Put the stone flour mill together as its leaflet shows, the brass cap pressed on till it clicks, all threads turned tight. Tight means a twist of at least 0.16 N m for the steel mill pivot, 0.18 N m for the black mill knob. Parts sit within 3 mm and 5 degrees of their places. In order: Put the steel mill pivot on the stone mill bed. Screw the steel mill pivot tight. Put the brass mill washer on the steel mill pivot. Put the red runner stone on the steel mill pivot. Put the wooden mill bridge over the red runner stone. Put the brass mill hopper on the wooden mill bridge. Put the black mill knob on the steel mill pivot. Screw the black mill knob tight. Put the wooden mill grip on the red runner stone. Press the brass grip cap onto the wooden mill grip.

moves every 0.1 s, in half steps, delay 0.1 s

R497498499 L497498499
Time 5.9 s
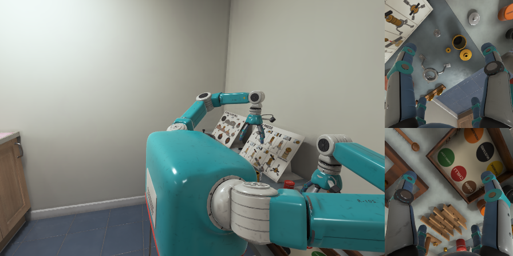C513 R612600386500600501465499593126t500427623i572500623m500572623r428500623e610557314 L583572487499600500535500406126t500573623i573500623m500427623r427500623e521529522

R497492499 L497492499
R497480499e501498502 L497480499e506504505
R499464498e499490503 L497464499e510498508
R499452498e498478504 L499452498e511488505
R497444499e499470506 L499444498e510482500
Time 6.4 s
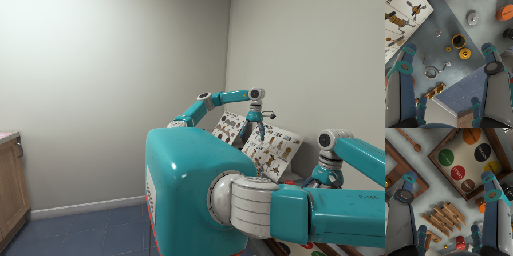C513 R612594386500600501465499594126t500427623i572500623m500572623r428500623e610555314 L582566487499600500535500406126t500573623i573500623m500427623r427500623e522529523

R497452499e498472504 L497452499e507480500
R500460500e499474503 L497462499e506478501
R500460500e498470501 L499460498e506474501
R497456499e498466501 L499454498e504470499
R497458499e498468501 L497458499e503474501
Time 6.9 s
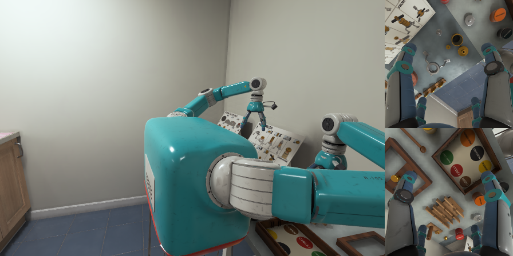C513 R612582386500600501465499594126t500427623i572500623m500572623r428500623e610547315 L583554487499600500535500406126t500573623i573500623m500427623r427500623e525522523

R497462499e499474503 L497462499e506478501
R499462498e499474503 L500462500e506478501
R500466500e498476501 L500468500e506480501
R497480499e499488503 L497482499e505492504
R497494499e498502501 Le504502502
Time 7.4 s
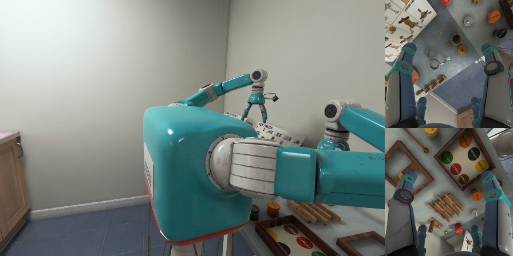C513 R612573386500600501465499594126t500427623i572500623m500572623r428500623e609539316 L583545487499600500535500406126t500573623i573500623m500427623r427500623e526516523

hold
hold
hold
hold
B499500498
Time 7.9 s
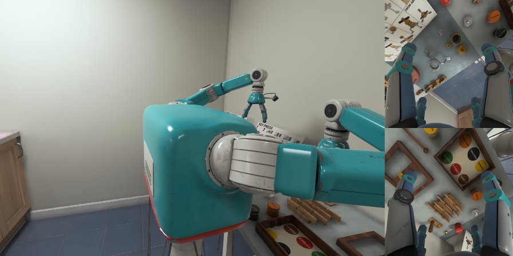C513 R612573386500600501465499593126t500427623i572500623m500572623r428500623e609540316 L583545487499600500535501406126t500573623i573500623m500427623r427500623e526516523

B496500494
B492500488
B489500481
B485500475
L499496498 B480499469
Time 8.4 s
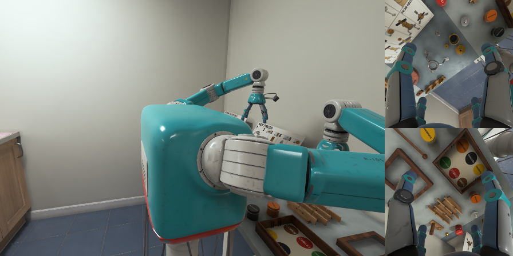C513 R607573381500600501468499595126t500427623i572500623m500572623r428500623e604539312 L582545483499600500532501405126t500573623i573500623m500427623r427500623e527516522

B477498464
R496496498 L496496498 B474498455
B470497445
B466497436
R496496498 L497496499 B463497425
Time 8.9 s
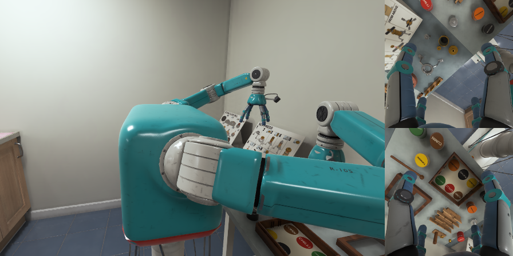C513 R592573367500600501478499598126t500427623i572500623m500572623r428500623e582539299 L577545470499600500522501402126t500573623i573500623m500427623r427500623e527516515

B460496417
L498496497 B458496412
B456495406
R497498499 L499498498 B454494402
B451493399
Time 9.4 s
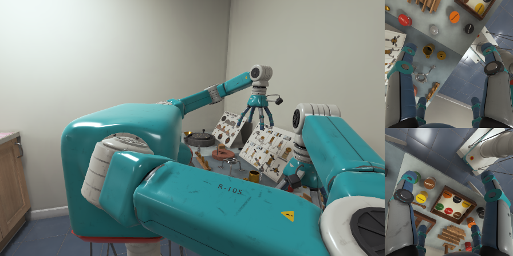C513 R561573343500600501500499600126t500427623i572500623m500572623r428500623e539539280 L570545447499600501499501400126t500573623i573500623m500427623r427500623e531516503

B450492398
B449491394
B449489393
B448488390
B446487389
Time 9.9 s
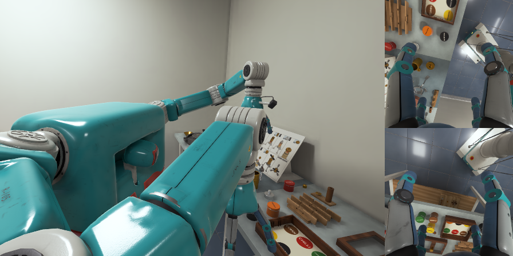C513 R516573322501600501529499596126t500427623i572500623m500572623r428500623e478539268 L555545420500600501471501404126t500573623i573500623m500427623r427500623e533516485

R498496501 B445486387
B445484388
R500498500 B444483386
L500498500 B445482385
B446480388
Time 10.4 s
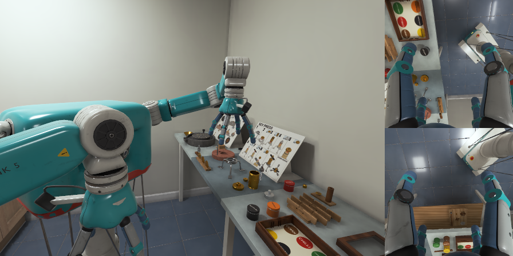C513 R464573315501600500557499582126t500427623i572500623m500572623r428500623e411539276 L531545396500600501442501418126t500573623i573500623m500427623r427500623e531516465

B445479389
B445477389
B446475393
B448472396
B448472396
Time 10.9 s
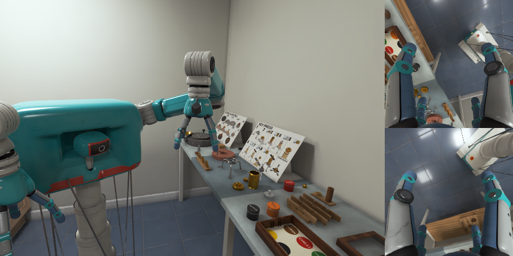C513 R416573323501600500579499562126t500427623i572500623m500572623r428500623e353539301 L504545381500600501421501439126t500573623i573500623m500427623r427500623e523516446

R500498500 B450471398
B452468404
B454467407
B456465410
B459464414
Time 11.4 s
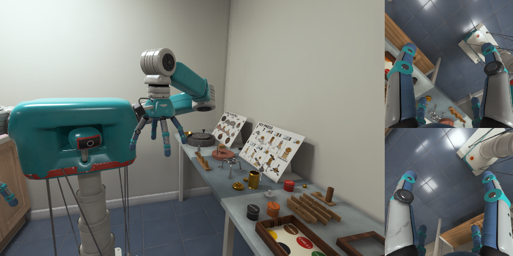C513 R378573340501600500592499540126t500427623i572500623m500572623r428500623e311539336 L477545373500600501408501461126t500573623i573500623m500427623r427500623e513516432

B462462420
B464460424
L501498502 B468459429
B472457435
R502498499 B476456441
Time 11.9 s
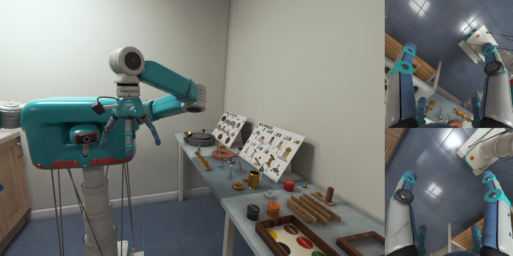C513 R355573358501600500597499523126t500427623i572500623m500572623r428500623e288539367 L459545373500600501403501477126t500573623i573500623m500427623r427500623e503516424

B481455447
B486454452
R501498502 L499498503 B491453457
B496453463
B498452469
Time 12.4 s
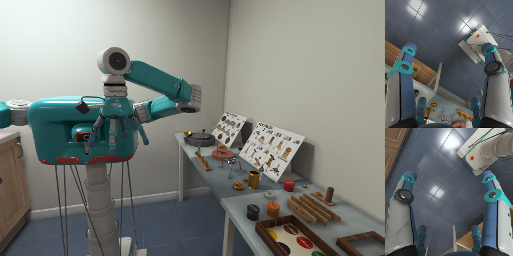C513 R347573367501600500599499515126t500427623i572500623m500572623r428500623e279539383 L451545375500600501401501485126t500573623i573500623m500427623r427500623e499516422

L498498501 B496452483
B488452491
R503494508 B479452495
L500492510 B471454499
L499496506 B463455505
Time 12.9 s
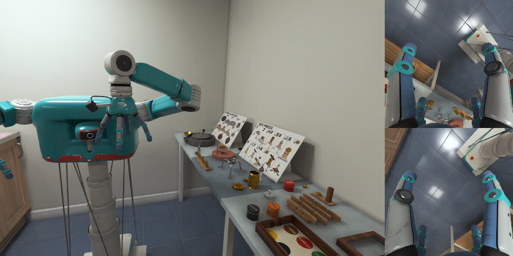C513 R348573376501600500598499518126t500427623i572500623m500572623r428500623e279539390 L452545386500600501402501482126t500573623i573500623m500427623r427500623e498516432

B456456510
B449458514
R499494506 L499494506 B443460517
B439463520
B435465522
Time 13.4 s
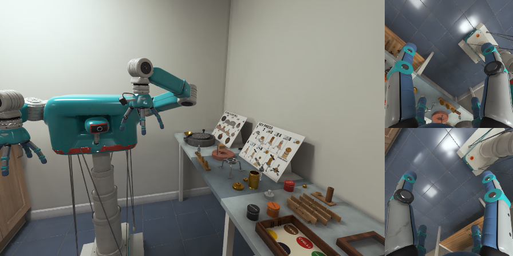C513 R354573402501600500595499531126t500427623i572500623m500572623r428500623e284539405 L456545426500600501405501469126t500573623i573500623m500427623r427500623e496516475

L501498502 B433468524
R500500500 B431470525
B432473523
R500498500 B433476523
B435478523
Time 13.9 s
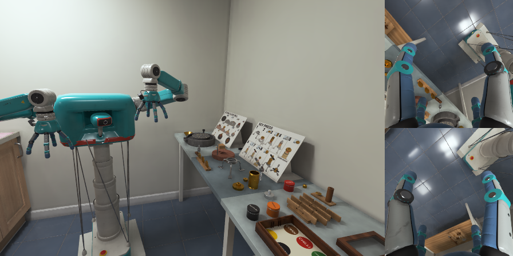C513 R357573435501600500588499547126t500427623i572500623m500572623r428500623e287539427 L453545477500600501411500454126t500573623i573500623m500427623r427500623e484516531

B439481519
B445484514
B450485512
B457487507
B466489501
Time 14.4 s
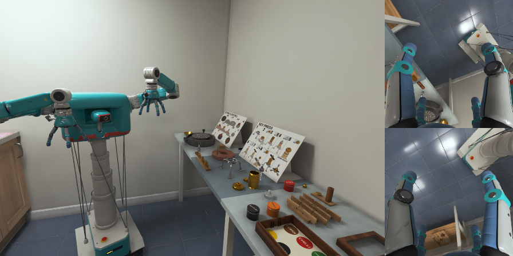C513 R356573462501600500581499559126t500427623i572500623m500572623r428500623e288539444 L446545516500600501419500442126t500573623i573500623m500427623r427500623e468516576

B475490495
B484491489
B492491488
B500491497
B507490514
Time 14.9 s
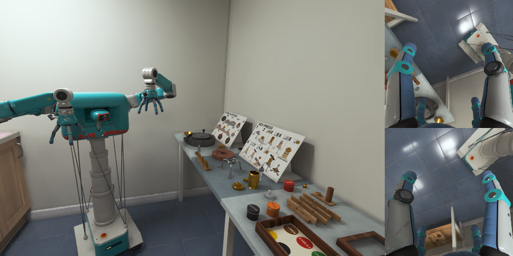C513 R352573468501600500581499559126t500427623i572500623m500572623r428500623e285539452 L441545524500600501419500441126t500573623i573500623m500427623r427500623e461516588

B514490537
R503498501 L503500501 B519491560
L502498503 B524493580
R504498502 B527496590
L501498502 B531499597
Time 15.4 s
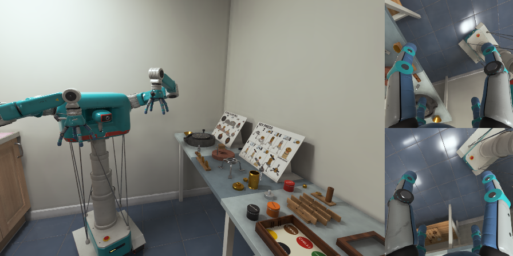C513 R370573463501600500574499567126t500427623i572500623m500572623r428500623e300539441 L452545527500600501426501433126t500573623i573500623m500427623r427500623e465516590

R503498501 B534502598
B535505593
L501498502 B536508585
B535512570
R498498501 B533514549
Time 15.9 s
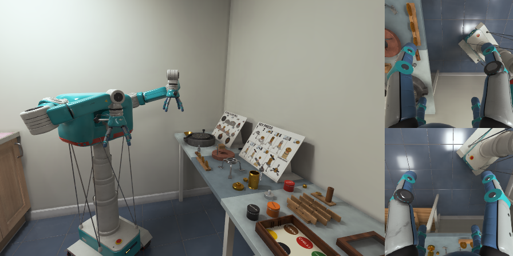C513 R418573467501600501545499589126t500427623i572500623m500572623r428500623e358539423 L473545557500600501454501411126t500573623i573500623m500427623r427500623e463516620

B530516534
B526518526
L500498500 B520519515
R496496501 B513520503
L494496499 B506522490
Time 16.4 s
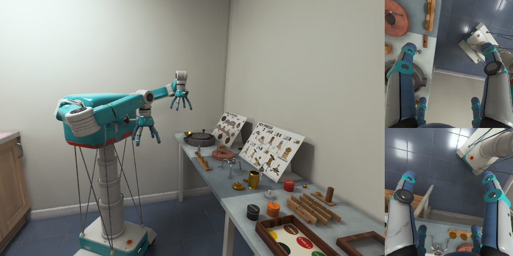C513 R446573475500600501528499596126t500427623i572500623m500572623r428500623e400539420 L484545572499600501471500404126t500573623i573500623m500427623r427500623e460516635

hold
hold
hold
hold
hold
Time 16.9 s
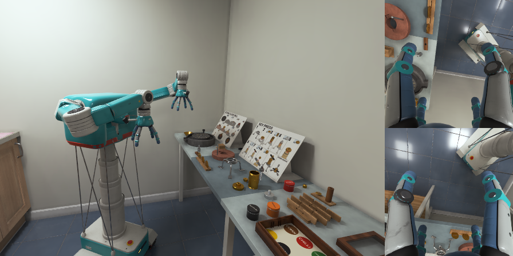C513 R444573472500600501531499595126t500427623i572500623m500572623r428500623e399539419 L485545569500600501469500405126t500573623i573500623m500427623r427500623e464516632

Rt500502500i499500500m500499500r501500500 L507518510500480500500t500498500i498500500m500502500r502500500e493492515 B500500500
Rt500510500i490500500m500490500r510500500 L520542522500456500500t500490500i490500500m500510500r510500500e486486529
Rt500512500i488500500m500488500r512500500 L534562535500438500500t500488500i488500500m500512500r512500500e486496536
R497496502t500510499i489500499m500489499r511500499 L534572542499426498500t500490500i489500500m500511500r511500500
R497496502t500507499i490500499m500490499r510500499 L533578545499420498500t500493500i489500500m500511500r511500500
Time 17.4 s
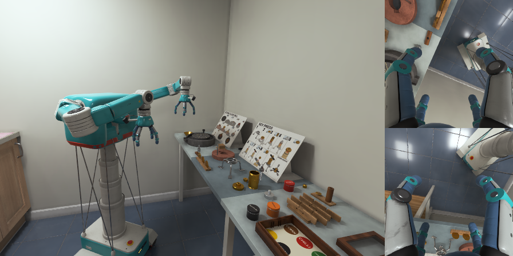C513 R444573472500600501531499595110t500438623i562500624m500562624r438500624e399539418 L490556574499600501503501400111t500562623i562500624m500438624r438500624e462515637

R501498502t500506500i489500500m500489500r511500500 L538580544500420500500t500494500i489500500m500511500r511500500
Rt500505500i489500500m500489500r511500500 L539578543500422500500t500495500i489500500m500511500r511500500
Rt500506500i495500500m500495500r505500500 L539580543499420498500t500494500i489500500m500511500r511500500
Rt500507500i496500500m500496500r504500500 L537578543499420498500t500493500i489500500m500511500r511500500
Rt500501500 L537580543500420500500t500492500i488500500m500512500r512500500
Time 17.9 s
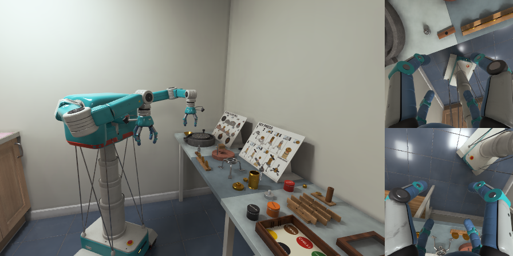C513 R445573472500600501531499595088t500448623i549500623m500549623r451500623e399539419 L500578586500600500571500430085t500553624i546500624m500454624r454500624e460523645

Rt500503501i487500499m500487499r513500499 L537578540500422500500t500492500i488500500m500512500r512500500
R497498499t500501500i499500500m500499500r501500500 L537580540500420500500t500492500i488500500m500512500r512500500
Rt500505500i494500500m500494500r506500500 L537578540500420500500t500490500i489500500m500511500r511500500
Rt500503499i505500500m500505500r495500500 L537578540502422499500t500488500i494500500m500506500r506500500
R497496499t500502500 L536574538501426497500t500487500i496500500m500504500r504500500
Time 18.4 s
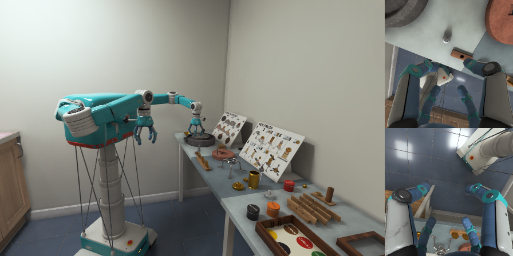C513 R444573472501600501531499595077t500453623i543500623m500543623r457500623e399539419 L511601597499600500600501498055t500539624i530500624m500470624r470500624e461533647

Ri504500500m500504500r496500500 L533566533499434498500t500497499i494500498m500506498r506500498
L524548527500450500500t500491497i483500494m500517494r517500494
L514530517500466500500t500496499i496500499m500504499r504500499
L506514508499482498500t500489497i490500496m500510496r510500496
Lt500500502i509500503m500491503r491500503
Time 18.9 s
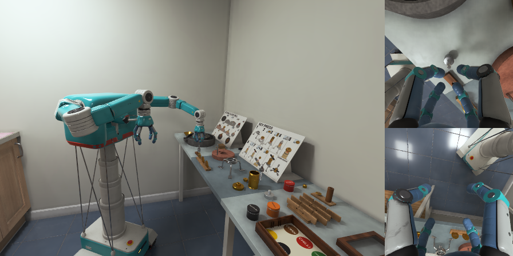C513 R444573472500600501531499595079t500454623i546500623m500546623r454500623e399539419 L518615605499600500589501545031t500526622i519500621m500481621r481500621e462541645

Lt500502502
Lt500504502i509500503m500491503r491500503
hold
hold
L497494502
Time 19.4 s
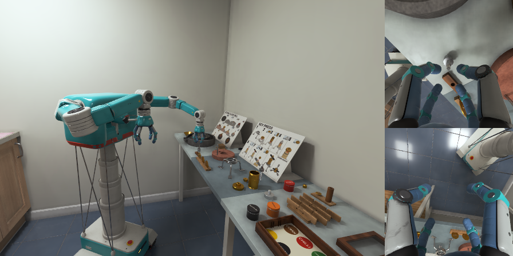C513 R444573472500600501531499595079t500454623i546500623m500546623r454500623e399539419 L518615605500600500589500545039t500527623i526500623m500474623r474500623e462542645

R496496501
L497494499
hold
hold
L498498501
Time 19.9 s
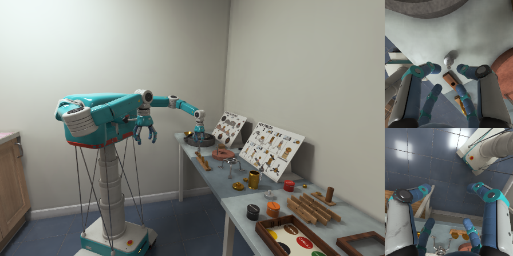C513 R444573472500600501531499595079t500454623i546500623m500546623r454500623e399539419 L517615605500600500589500545040t500527623i526500623m500474623r474500623e461541646

L501498504500496500500
L504498512500486500500
L503498515500482500500
L505498514500484500500
L504498509500490500500
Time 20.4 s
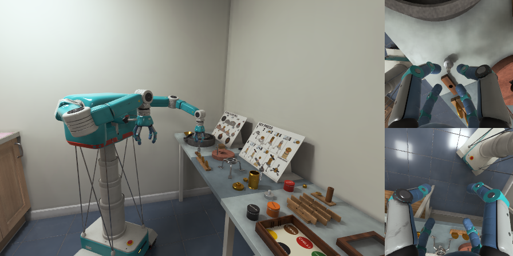C513 R444573472500600501531499595079t500454623i546500623m500546623r454500623e399539419 L518615607500600500585500553040t500527623i526500623m500474623r474500623e461542646

L501498504
hold
hold
L495524493
L491552487
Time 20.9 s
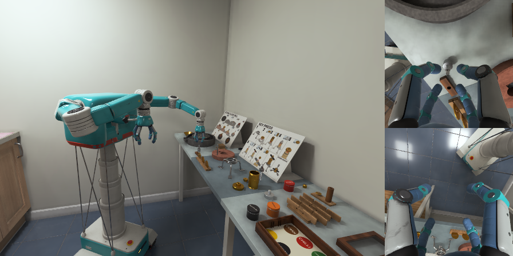C513 R444573472500600501531499595079t500454623i546500623m500546623r454500623e399539419 L519615608500600500583500556040t500527623i526500623m500474623r474500623e461542646

L492564488
L497560495500498500500
L499552498
L498540501t500495500i496500500m500504500r504500500
L498522501t500487500i488500500m500512500r512500500
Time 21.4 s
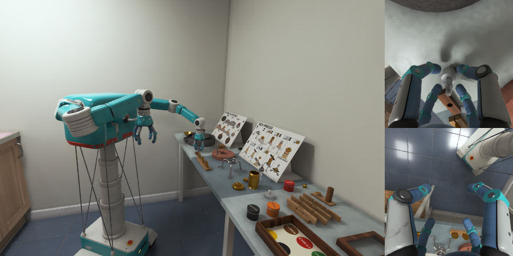C513 R444573472500600501531499595079t500454623i546500623m500546623r454500623e399539419 L518632605499600500582500557040t500527623i526500623m500474623r474500623e462550642

L498508501i488500500m500512500r512500500
Lt500496498i493500498m500507498r507500498
Lt500499499i497500499m500502499r503500499
Lt500495498i495500498m500506498r505500498
Lt500490497i489500496m500512496r511500496
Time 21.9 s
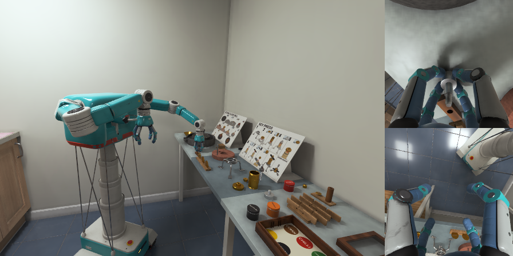C513 R444573472500600501531499595079t500454623i546500623m500546623r454500623e399539419 L518634606500600500582500557021t500517623i517500623m500482623r483500623e462552641

L497490499t500487495i483500492m500518492r517500492
L497464499500496500500t500488494i483500491m500518490r517500491
L498438501500488500500t500488494
L499428503500476500500
L500432507500460500500i484500492m500517491
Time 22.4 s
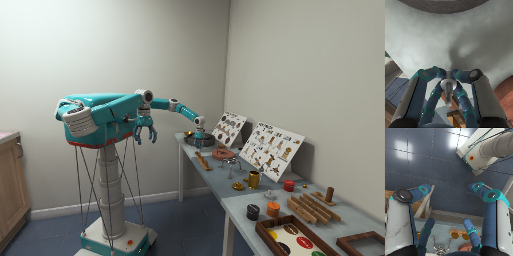C513 R444573472500600501531499595079t500454623i546500623m500546623r454500623e399539419 L518626606500600500579500562018t500515623i515500623m500484623r484500623e462548643

L503442532500440500500
L506454561500422500500
L509466586498410501500
L512472601498404501500
L512476609500404500500
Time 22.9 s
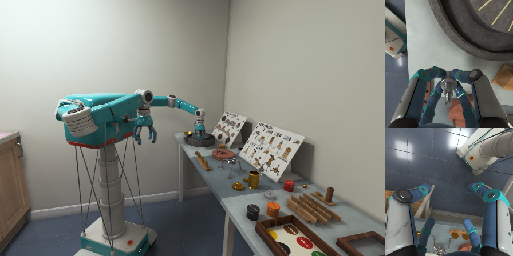C513 R444573472500600501531499595079t500454623i546500623m500546623r454500623e399539419 L520613620500600500523500597018t500515623i515500623m500484623r484500623e459541651

L513480610500404500500
L513482610500404500500
L514484612500406500500
L512488606500410500500
L509492598500416500500
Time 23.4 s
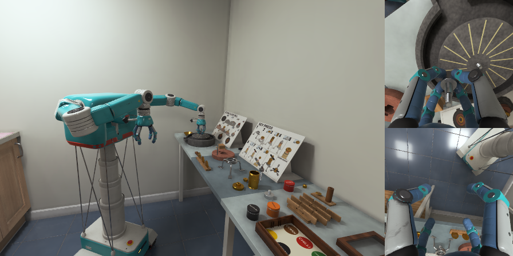C513 R444573472500600501531499595079t500454623i546500623m500546623r454500623e399539419 L523609650500600500438500578018t500515623i515500623m500484623r484500623e454539658

L507498573500434500500
L504504548500456500500
L501502523500478500500
hold
hold
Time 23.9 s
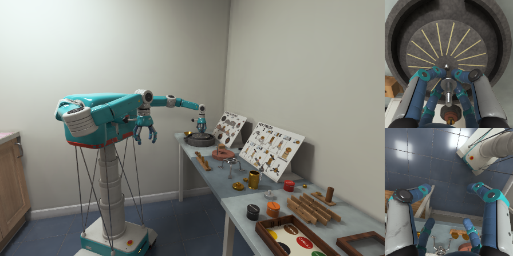C513 R444573472500600501531499595079t500454623i546500623m500546623r454500623e399539419 L525610665500600500410500543018t500515623i515500623m500484623r484500623e454541657

L494508495
L489520491
L491518494
L497508499
L503502501
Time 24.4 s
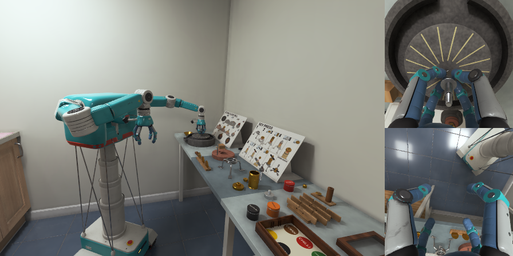C513 R444573472500600501531499595079t500454623i546500623m500546623r454500623e399539419 L523613663500600500410500544018t500515623i515500623m500484623r484500623e453542658

L503502501
L500508500
L498514501
hold
hold
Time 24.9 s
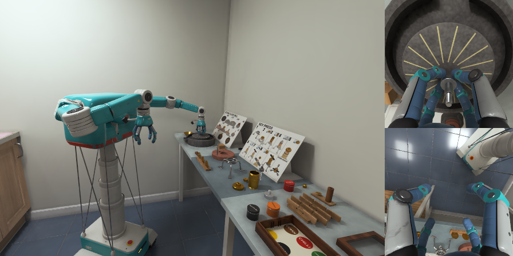C513 R444573472501600501531499595079t500454623i546500623m500546623r454500623e399539419 L524616663500600500410500544018t500515623i516500623m500484623r485500623e454544657

L499500503
L499500503
L499500503500504500500
L499500503500528500500
L499498503502556499500
